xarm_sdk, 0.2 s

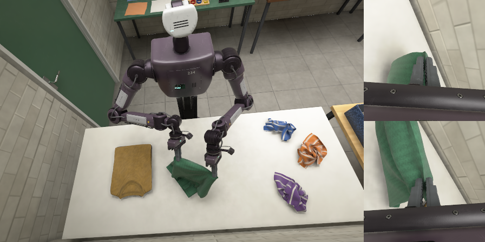R 455 -78 1087, 72 -1 -69, 60 -48 63, 6. L 556 103 1087, 72 -1 -70, 61 -48 63, 3. Base. Camera 702 1 2014, -45 -4 -89, 7 99 -9
right.set_servo_cartesian([454.8, -77.8, 1087.2, 137.5, -20.2, 68.7])
right.set_gripper_position(45)
left.set_servo_cartesian([556.2, 103.2, 1086.8, 137.8, -19.9, 68.8])
left.set_gripper_position(25)
base.move(0.0, 0.0, 0.0)

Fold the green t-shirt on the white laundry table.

right.set_servo_cartesian([453.6, -76.8, 1087.5, 137.5, -20.1, 68.8])
right.set_gripper_position(29)
left.set_servo_cartesian([556.3, 103.4, 1086.7, 137.7, -19.9, 68.9])
left.set_gripper_position(7)
